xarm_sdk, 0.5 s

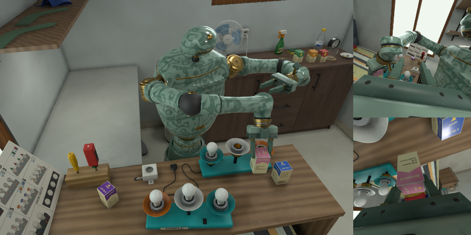R 574 23 219, 44 -25 -86, 48 88 0, 55. L 400 178 397, 1 -100 0, -100 -1 0, 42. Base. Camera 1027 -581 949, -71 35 -61, 47 88 -3
right.set_servo_cartesian([574.1, 23.0, 219.1, -179.8, 30.4, 151.4])
right.set_gripper_position(422)
left.set_servo_cartesian([399.6, 178.4, 396.7, -81.9, -89.8, 172.3])
left.set_gripper_position(322)
base.move(0.0, 0.0, 0.0)

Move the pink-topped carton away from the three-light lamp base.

right.set_servo_cartesian([555.7, -66.6, 305.0, -179.4, 30.3, 152.8])
right.set_gripper_position(399)
left.set_servo_cartesian([399.6, 178.0, 396.9, -95.4, -89.7, 185.9])
base.move(0.0, 0.1, 0.0)
